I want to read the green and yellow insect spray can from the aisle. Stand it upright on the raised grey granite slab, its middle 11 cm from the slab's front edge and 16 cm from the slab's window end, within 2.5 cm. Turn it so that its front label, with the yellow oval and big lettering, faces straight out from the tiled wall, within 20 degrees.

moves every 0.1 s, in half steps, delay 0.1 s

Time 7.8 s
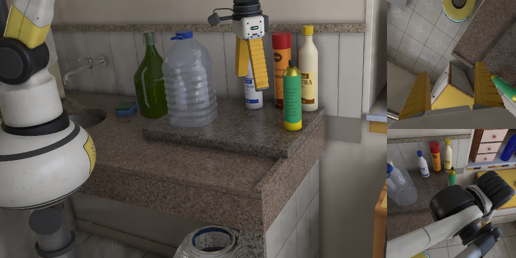C522 R528578518500600500476500597111e429470531

hold
R506500512500498500500
R514500530500492500500
R524498548500486500500
R531498562500480500500
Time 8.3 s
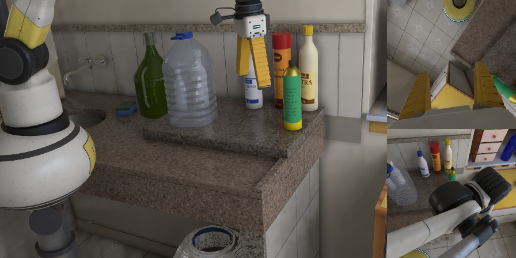C522 R531578523500600500471500596111e430471533

R539500574500474500500
R542500585500466500500
R545498590500460500500
R545498590502458498500
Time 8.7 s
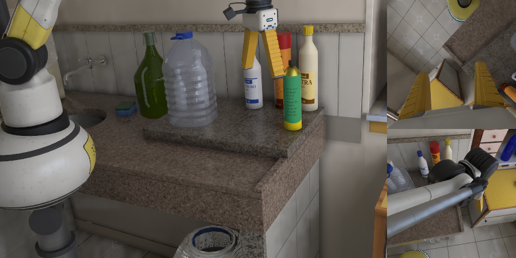C522 R539578540499600499449500586111e437475539

R545498590502454498500
R544498588502454498500
R543500590500454498500
R545500592500452498500
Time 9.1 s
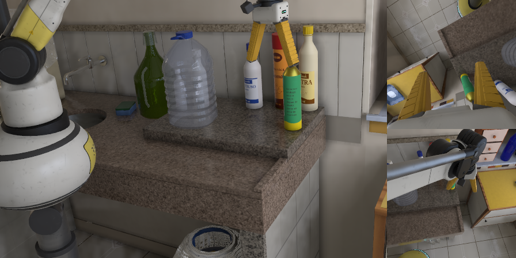C522 R549577560500600499423500563111e444482546

R546500588502456498500
R545500590502456500500
R544502588500460498500
R545504590500464498500
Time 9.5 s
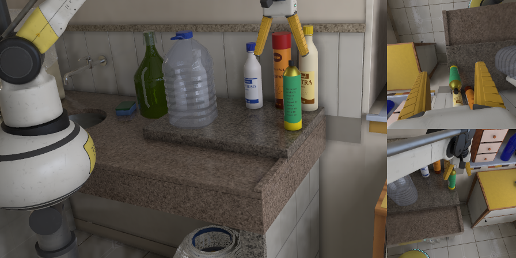C522 R558577579499600499407500535111e453493554

R541504581502472498500
R536506568502480498500
R529508554502488498500
R521510544
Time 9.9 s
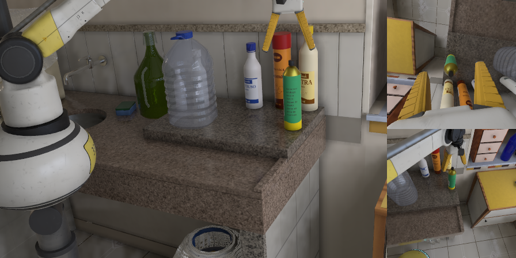C522 R566578594499600500402499519111e461508562

R512508527500500498500
hold
R500500500
R500500498
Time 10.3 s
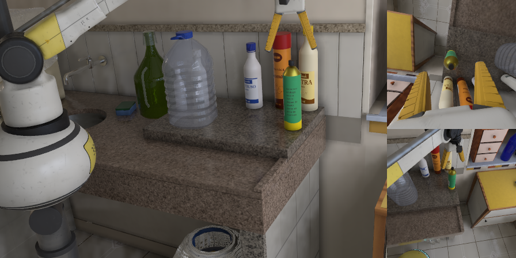C522 R568579598500600500402500519111e462512564

hold
hold
R502516500
R504536501
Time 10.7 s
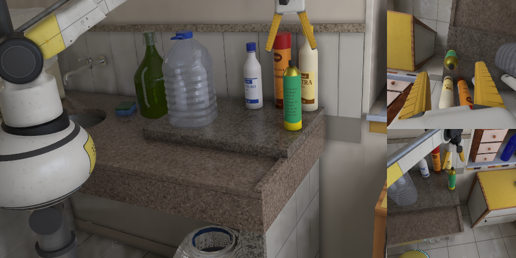C522 R568581598500600500402500519111e462512564

R506552501
R504562501
R502570500
R502572502
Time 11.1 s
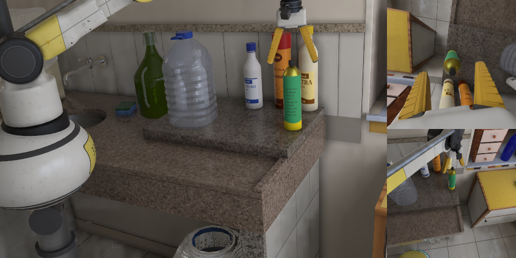C522 R569594598500600500402500519111e464516564

R502566502
R502556500
R500544500
R500532500
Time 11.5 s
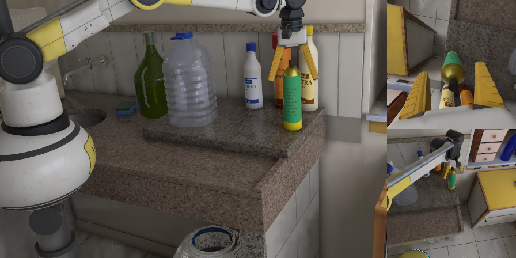C522 R569606598500600500402500519111e466521565

R500518500
hold
hold
R500498500500500498460
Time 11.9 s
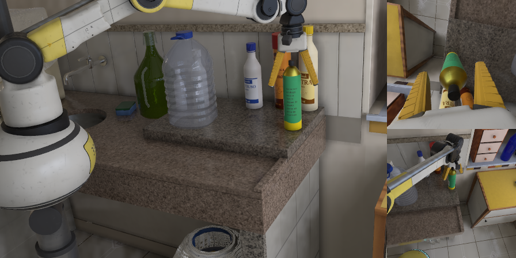C522 R569608598500600500402500519111e466522565

R500500500500500498460
R500500500500500500460
hold
hold
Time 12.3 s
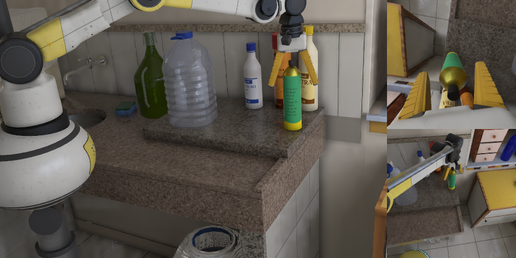C522 R569608598500600500402500519111e466521565

hold
hold
hold
R500500500500500500460
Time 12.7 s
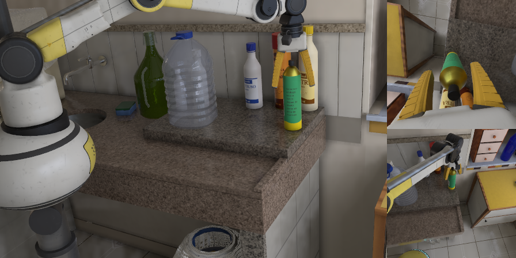C522 R569608598500600500402500519072e466521565

R500500500500500500460
R500500500500500500460
R500500500500500500460
R500500500500500500460
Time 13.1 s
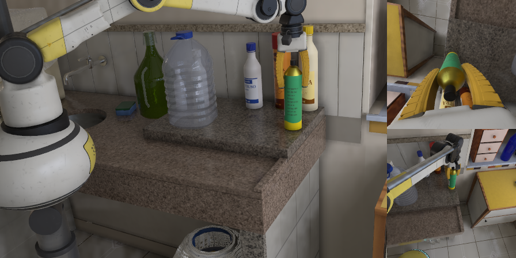C522 R569608598500600500402500519052e466521565

R500502500500500500490
R500500500500500500490
R500494500500500500490
R500484500
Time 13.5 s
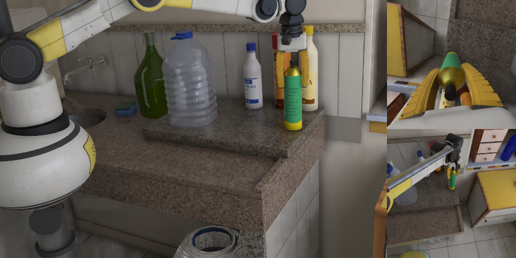C522 R569608598500600500402500519052e466521565

R500474500
R500470500
R500478500
R500490500
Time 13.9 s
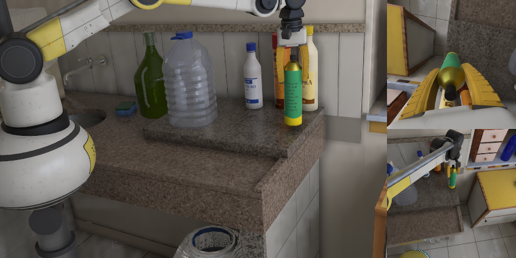C522 R569603598500600500402500519052e465519565

hold
hold
R487498501500516500500
R475498503500534500500
R469496503500550502500
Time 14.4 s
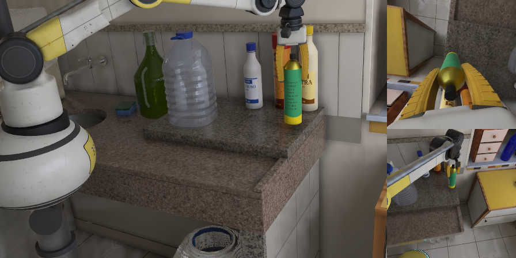C522 R568603599501600500404500527052e463515565

R466496505500564502500
R468498505500572502500
R468498505500576500500
R468496505500578500500
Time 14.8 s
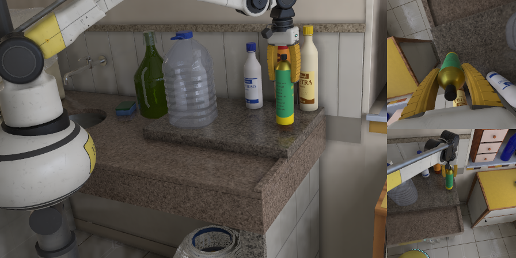C522 R561603600500600500428500569052e460507565

R470496506500578502500
R472498504502578502500
R473498502500580500500
R473496502500578500500
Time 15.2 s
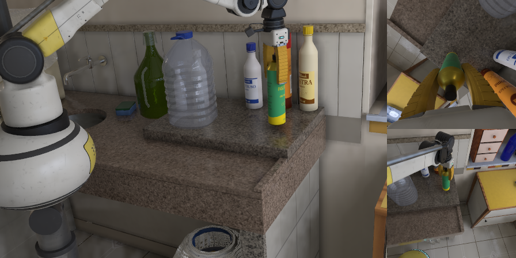C522 R554603601500600500478500598052e456502565

R472496504500580500500
R472498506500580502500
R470498504500580502500
R470498504500578500500
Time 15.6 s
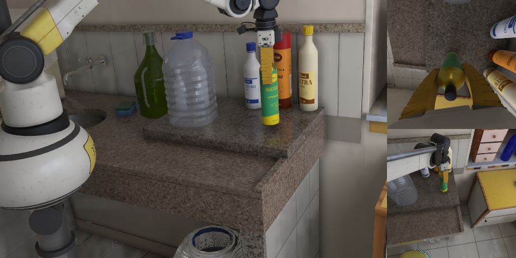C522 R548603601500600500536500593052e453498565

R470496506500576500500
R470496506500572500500
R470498504500564500500
R473500502500556500500
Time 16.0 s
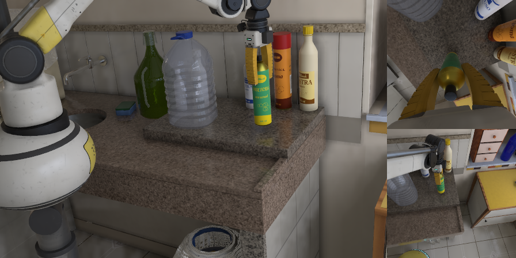C522 R542603602500600500580500560052e449493565

R475504503502548500500
R483516502502534502500
R491524502500520502500
R498522502
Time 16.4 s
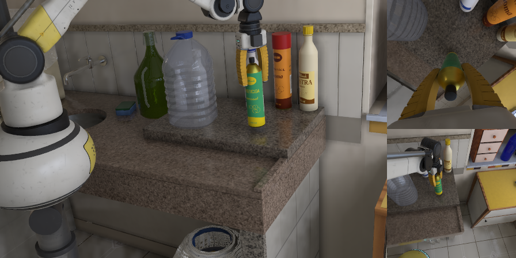C522 R538605603500600500594500533052e449492566

R500518500500504500500
hold
hold
R500500500
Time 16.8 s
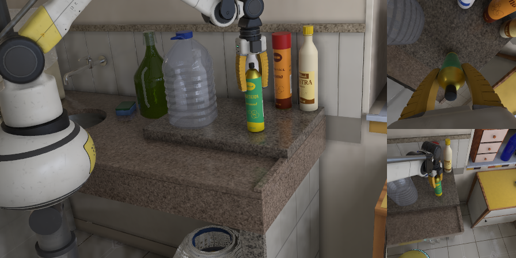C522 R537608603500600500595500530052e450493566

hold
R500502500500498500540
R500502500498498498540
R500498500498500498540
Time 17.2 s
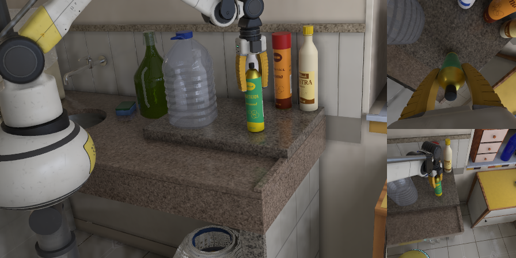C522 R537608603500600500595500531052e449493566

R500482500500500500540
R500460500500500500540
R500440500500500500522
R498424500
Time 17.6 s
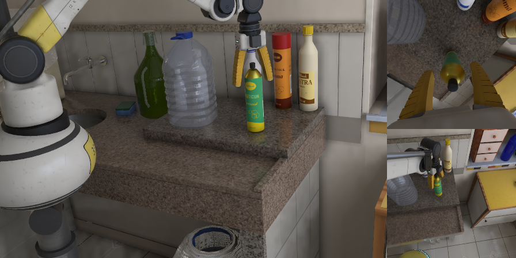C522 R537601603500600500595500531097e447490565

R497412495
R494408490
R489408483
R485416476
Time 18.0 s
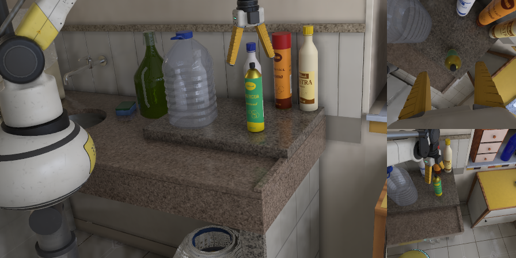C522 R536581601500600500595500531111e440482562

R482434469
R482458469
R490478481
hold
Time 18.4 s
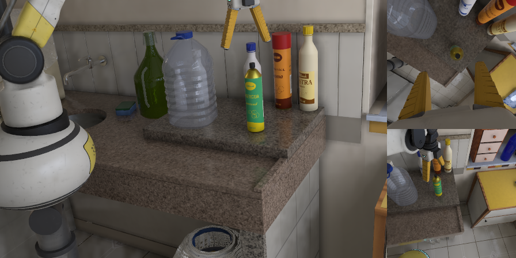C522 R533571596500600500595500531111e434476558

R500500500
hold
hold
hold
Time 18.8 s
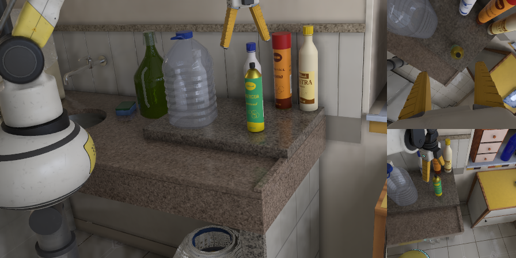C522 R533571595500600500595500531111e434476558

hold
hold
hold
hold
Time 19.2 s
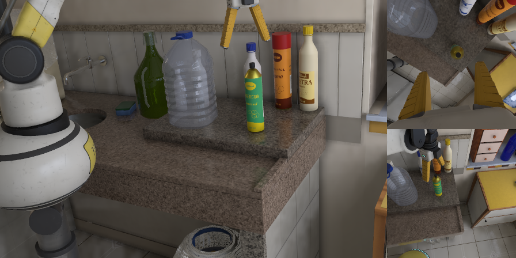C522 R533571595500600500595500531111e434476558

hold
hold
hold
hold
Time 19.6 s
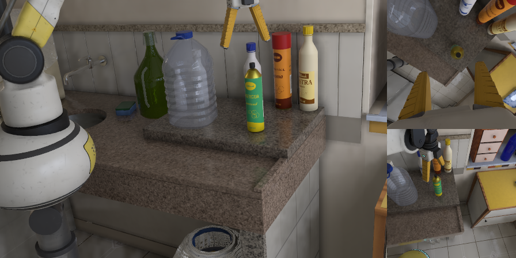C522 R533571595500600500595500531111e434476558

hold
hold
hold
hold
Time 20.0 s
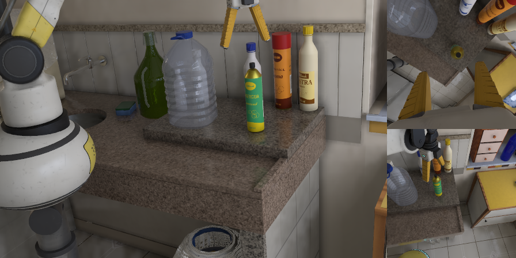C522 R533571595500600500595500531111e434476558

done
